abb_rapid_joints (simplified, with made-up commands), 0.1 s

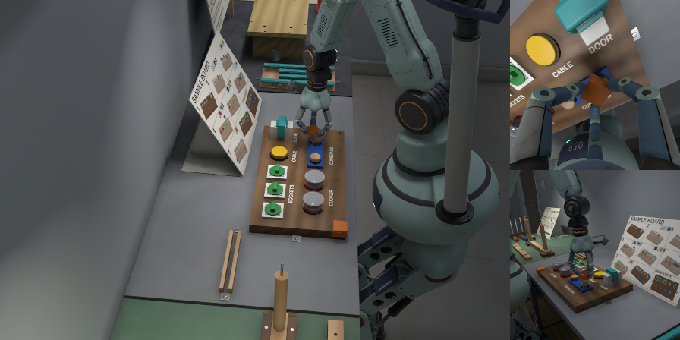R joints 38 20 135 19 19 96, 246 -209 852, 1 1 -100, -88 -48 -1, 38, tips 0 -24 145, 26 14 146, -24 14 146. Torso joints 258. Base. Camera 257 1343 1982, 8 -76 -64, -99 -11 0
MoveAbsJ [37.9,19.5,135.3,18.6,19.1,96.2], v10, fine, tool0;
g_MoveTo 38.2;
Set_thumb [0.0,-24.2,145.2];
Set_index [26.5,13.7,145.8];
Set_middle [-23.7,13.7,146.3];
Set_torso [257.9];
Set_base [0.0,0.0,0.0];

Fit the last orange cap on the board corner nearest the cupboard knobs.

MoveAbsJ [48.5,20.2,136.1,21.0,18.9,98.5], v500, fine, tool0;
g_MoveTo 23.4;
Set_thumb [0.0,-14.2,142.2];
Set_index [9.5,6.7,139.8];
Set_middle [-7.6,5.6,139.4];
Set_base [-0.2,-0.2,0.0];
